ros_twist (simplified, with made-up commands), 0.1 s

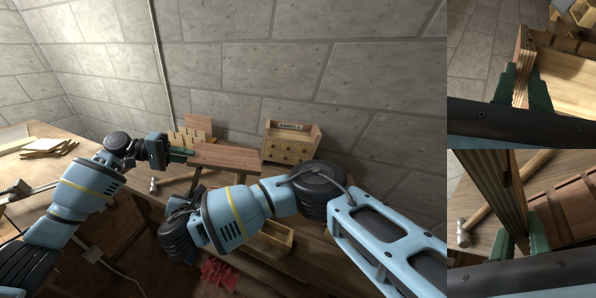R 555 81 896, 89 1 -45, -14 -94 -30, 18. L 565 66 1058, -15 -98 -13, 2 13 -99, 18. Base. Head -4 35. Camera 201 -7 1332, 82 -6 -57, -7 -100 0

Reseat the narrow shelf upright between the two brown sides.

right_twist: {linear: {x: 0.008, y: 0.050, z: 0.025}, angular: {x: 0.31, y: -0.04, z: -0.01}}
right_gripper: {position: 0.000}
left_twist: {linear: {x: 0.000, y: 0.000, z: 0.000}, angular: {x: 0.00, y: 0.00, z: 0.00}}
left_gripper: {position: 0.000}
cmd_vel: {linear: {x: 0.000, y: 0.000}, angular: {z: 0.00}}
head: {pan: 0.00, tilt: 0.00}
